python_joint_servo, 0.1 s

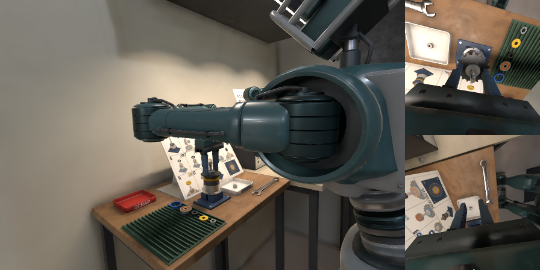R joints 103 56 -90 113 101 -98 -33, 409 -238 1070, -1 -1 -100, -100 0 1, 28. L joints 93 17 -90 93 92 -91 77, 443 15 1004, 0 0 -100, -1 100 0, 45. Torso joints 417. Base. Camera -59 558 1227, 70 -71 -13, -72 -70 -6
right.servo_j([1.804, 0.980, -1.569, 1.966, 1.770, -1.714, -0.575])
right.gripper.move(0.028)
left.servo_j([1.615, 0.303, -1.564, 1.631, 1.614, -1.586, 1.343])
left.gripper.move(0.045)
torso.move(0.417)
base.move(0.000, 0.000, 0.000)

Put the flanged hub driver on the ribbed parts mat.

left.gripper.move(0.022)
